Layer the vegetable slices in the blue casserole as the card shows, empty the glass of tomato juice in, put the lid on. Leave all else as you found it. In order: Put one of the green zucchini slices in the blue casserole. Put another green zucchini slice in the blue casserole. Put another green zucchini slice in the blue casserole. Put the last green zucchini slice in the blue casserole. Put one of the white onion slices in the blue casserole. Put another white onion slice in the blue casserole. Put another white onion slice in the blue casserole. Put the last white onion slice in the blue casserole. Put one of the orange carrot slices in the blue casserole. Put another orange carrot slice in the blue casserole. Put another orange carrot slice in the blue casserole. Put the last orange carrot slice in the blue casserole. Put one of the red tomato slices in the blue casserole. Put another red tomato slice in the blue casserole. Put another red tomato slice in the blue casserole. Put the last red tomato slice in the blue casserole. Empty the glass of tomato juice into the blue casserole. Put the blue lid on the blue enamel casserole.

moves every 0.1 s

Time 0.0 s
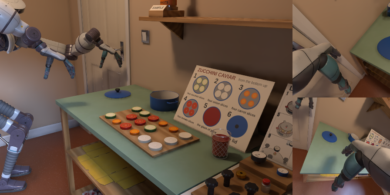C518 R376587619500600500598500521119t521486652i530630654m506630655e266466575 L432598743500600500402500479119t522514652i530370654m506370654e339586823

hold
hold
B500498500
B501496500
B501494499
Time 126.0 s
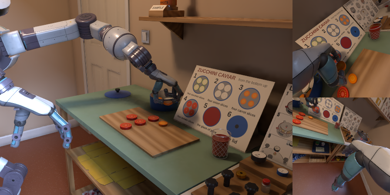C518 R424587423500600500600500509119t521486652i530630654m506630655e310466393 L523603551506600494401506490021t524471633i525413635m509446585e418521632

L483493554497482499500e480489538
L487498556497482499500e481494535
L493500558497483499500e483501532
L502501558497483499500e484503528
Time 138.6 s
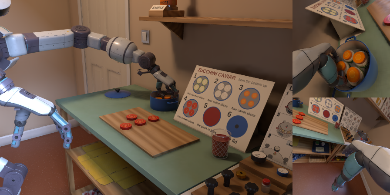C518 R425587423500600500600500509119t521486652i530630654m506630655e310465393 L531623624516598515414506551021t524471633i525413635m509446584e399539668

hold
hold
hold
L500499500i500501500
L500498500500501500500t499502502i499498502m500500504
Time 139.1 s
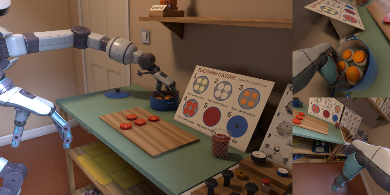C518 R424587423500600500600500509119t521486652i530630654m506630655e310466393 L531623624516598515414506551021t524471633i525413635m509446585e399539668

L500497500t499507504i499493504m500500507
L500496500t498508505i498493504m500500507
L500493500i499494503
L499491500t499504502m500500502
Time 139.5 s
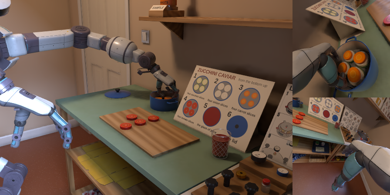C518 R424587422500600500600500509119t521486652i530630654m506630655e310466393 L531621624516598515415506552032t523478638i523405640m509446592e398539668

L499487499t499503501i500499500
L498483499t498503500
L498476498500499500500e496485502
L496472496499498500500t500500499e496480502
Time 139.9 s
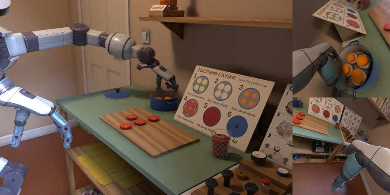C518 R425587423500600500600500509119t521486652i530630654m506630655e310465393 L531613624516598515414507551035t522480639i523404640m509446593e397535669

L489469485498493501500t501499500e494474503
L478473474497487502500e492471503
L471481464497483502500e491481505
L466491461496481502500e493491505
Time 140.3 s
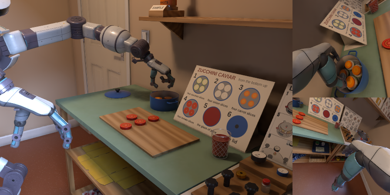C518 R424587422500600500600500509119t521486652i530630654m506630655e310465393 L520603612511598513406507533034t523479639i523404640m509446593e394525671

L465498459496480501500
L466499458496481501500
L465501457496481502500
L464500457496481502500e509494489
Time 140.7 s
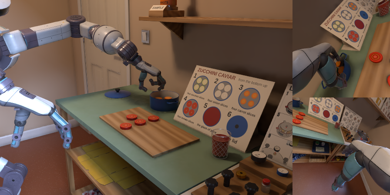C518 R424587423500600500600500509119t521486652i530630654m506630655e310465393 L505603595508599509400507504034t523479639i523404640m509446593e394523671

L464501457496481502500e512492485
L464502458496481503500e515494482
L465505459496481503500e518495478
L466510460496481503500e520500476
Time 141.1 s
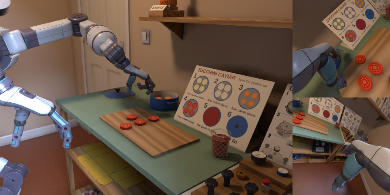C518 R424587423500600500600500509119t521486652i530630654m506630655e310465393 L490604577504600504403505476034t523479639i523404640m509446593e399521664

L470521464496482503500e522506474
L475530470497484503500
L484531481498489502500
L492527490499494501500
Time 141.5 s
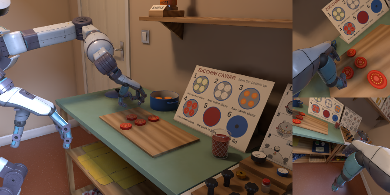C518 R424587422500600500600500509119t521486652i530630654m506630655e310465393 L481615567502600500410501457034t523479639i523404640m509446593e407525656

L497516497
L499507499
L500501500
hold
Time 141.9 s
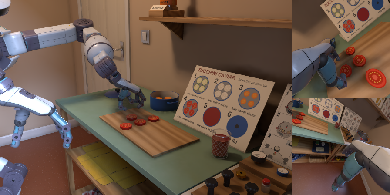C518 R424587423500600500600500509119t521486652i530630654m506630655e310465393 L481618566501600500410501456034t523479639i523404640m509446593e408528654

hold
hold
L500503500t500504506i499497506e501498498
L500507500t499505509i498495509
L500510500
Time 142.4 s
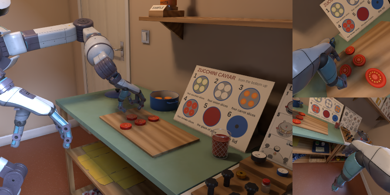C518 R424587423500600500600500509119t521486652i530630654m506630655e310465393 L481619566501600500410501456039t523483644i522401646m509446593e408528654

L500512500
L500513500t499500501
L500514500
L500512500t500501500
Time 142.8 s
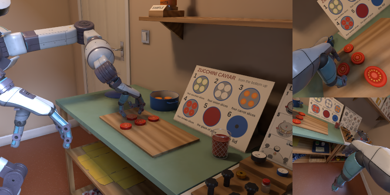C518 R424587423500600500600500509119t521486652i530630654m506630655e310465393 L481625566501600500410501456041t521484648i521399649m509446593e409531654

L500508500
L500505500e501499498
L500504500
hold
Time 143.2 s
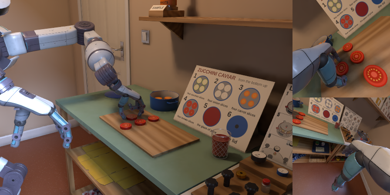C518 R424586423500600500600500509119t521486652i530630654m506630655e310465393 L481627566501600500410501456042t521485648i521399649m509446593e409532653

hold
L500503501501500500500
hold
Lt500499497i500502497
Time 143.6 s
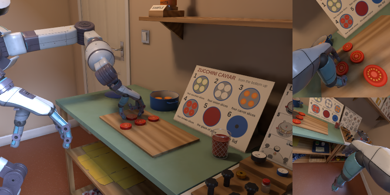C518 R424587422500600500600500509119t521486652i530630654m506630655e310465393 L481627566500600500410500456042t522485648i521399649m509446593e410532653

L499507500t501495491i502505492
L499510500i502505492
L500508500t500497500i500502500
L500503500500500499500t501494499i501505499m500500497
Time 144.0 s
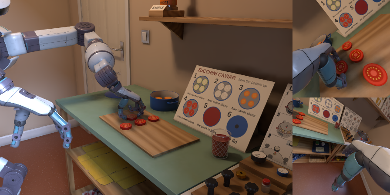C518 R424587423500600500600500509119t521486652i530630654m506630655e310465393 L480628566501600500410501456034t522480641i523405643m509446593e410533653

Lt501499499i500500498m500500501
Lt501500500i500499500m500500501
L501503501t501497499i500502500m500500499
Lt501493499i501507499m500501496
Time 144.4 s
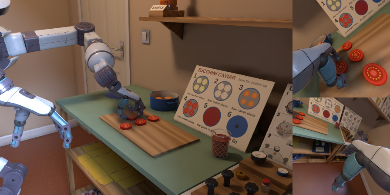C518 R424587423500600500600500509119t521486652i530630654m506630655e310465393 L480629566501600500410501456032t523478639i523406641m509446592e410533653

Lt501493498i501506498
Lt501495499i501504499m500500496
Lt500497499i500502499m500500496
Lt500498499i500501499m500500496
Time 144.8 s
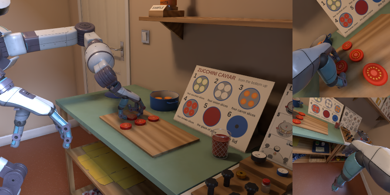C518 R424587423500600500600500509119t521486652i530630654m506630655e310465393 L480629566501600501410501456030t523477638i524407640m509446586e410533653

Lm500500496
Lt501498499m500500496
Lm500499498
L501499500
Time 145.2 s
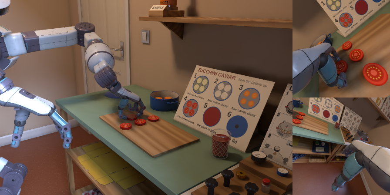C518 R424587423500600500600500509119t521486652i530630654m506630655e310465393 L480629566501600501410502456031t524477638i524407640m509446582e410533653

L501496500
L500491500i500501499
L500488500m500500501
L500485500
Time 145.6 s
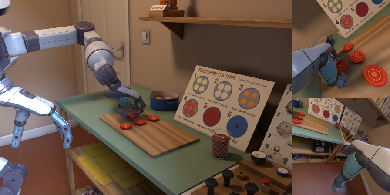C518 R424587423500600500600500509119t521486652i530630654m506630655e310465393 L480625566501600501410502456031t524477637i524406639m509446583e409532653

L500483500e498487501
L502479503501499500500
L506475508503497501500
L512469517505493503500m500500501
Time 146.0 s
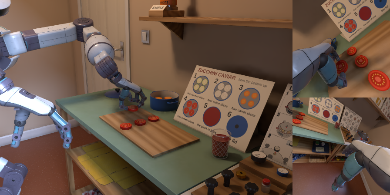C518 R424587423500600500600500509119t521486652i530630654m506630655e310465393 L482616569501600503412502453031t524477637i524406639m509446583e408527654

L518466525506490504500e499479495
L523469532507488504500e501479491
L526475536508487505500e502484491
L528484539509487505500e504491490
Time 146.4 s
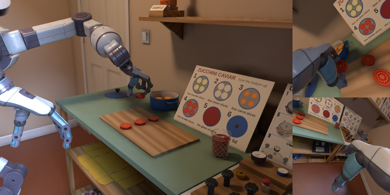C518 R424587422500600500600500509119t521486652i530630654m506630655e310465393 L492604583493599512421502438031t524477637i524406639m509446584e408519651

L530491542509488504500e507496487
L530497543509488504500e508501487
L530499544508488504500e511504484
L530501543508488504500e512506482
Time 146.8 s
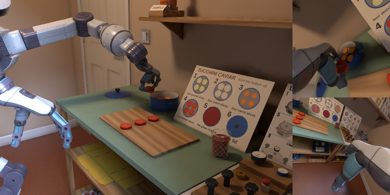C518 R424587423500600500600500509119t521486652i530630654m506630655e310465393 L504602602483596521433505426031t524477637i524406639m509446584e411519646

L530503544509488504500e513509480
L529507542509488504500e515512476
L527510539508489503500
L519516527506492502500
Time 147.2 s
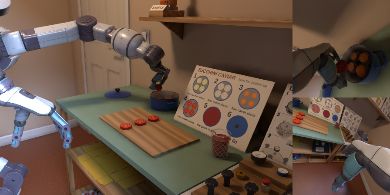C518 R424587422500600500600500509119t521486652i530630654m506630655e310465393 L515605619473592527446509416031t524477637i524406639m509446584e417524637

L511517515504496501500
L504512506503498500500
L501506502
hold
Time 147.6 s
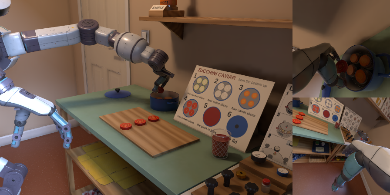C518 R424587423500600500600500509119t521486652i530630654m506630655e310465393 L517609621471591529449511415031t524477637i524406639m509446584e419529633

hold
L500500500500501499500
hold
L500500500
